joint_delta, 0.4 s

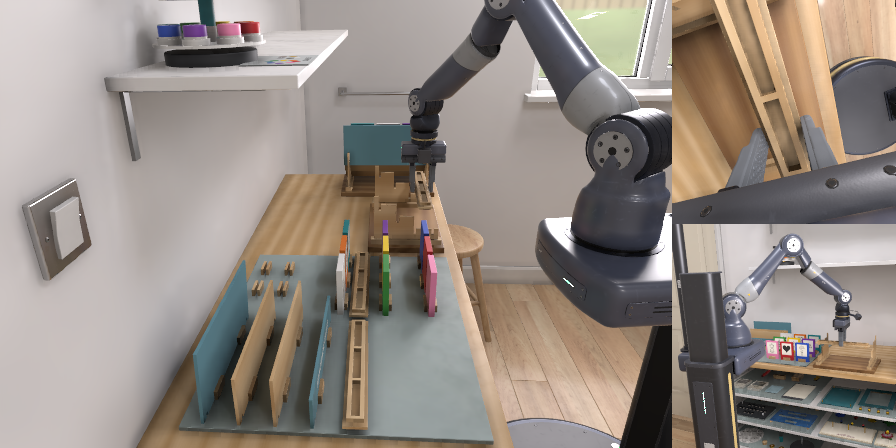R joints 59 53 77 1 51 -143, 322 -438 126, 0 2 -100, -99 12 0, 36. Torso joints 591. Base. Camera 595 812 581, -3 -91 -40, -100 5 -2

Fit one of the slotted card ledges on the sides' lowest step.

R508559478499459493492 B500500500
